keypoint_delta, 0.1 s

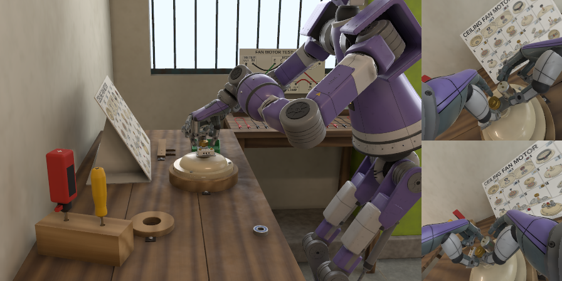R -27 375 1312, 5 38 -93, -100 0 -6, 45, tips 14 17 124, 24 77 125, 6 76 125, -10 40 66. L -18 388 1260, -5 100 -1, 99 5 15, 23, tips 15 -20 124, 15 -73 125, 6 -44 75, -10 -41 66. Base. Camera 509, 0 29 96, 100 -1 0

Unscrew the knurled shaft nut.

R500500500489500499511500500t501506500i500495500m500495500r500500500 L500500500504500501495500500t500500500i499500500m500500500r500500499 B500500500
